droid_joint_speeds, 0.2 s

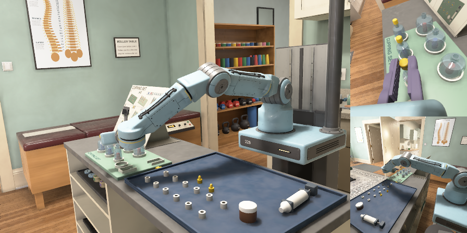R joints -8 74 -27 56 -76 89 -85, 706 -219 113, -16 -95 -26, -99 17 -1, 14. Torso joints 519. Base. Camera 1108 762 373, -55 -81 -18, -82 57 -6

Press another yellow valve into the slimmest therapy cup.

[0.00, 0.04, -0.04, -0.04, -0.02, 0.03, 0.00, 1.00, 0.000, 0.000, 0.000, 0.00]
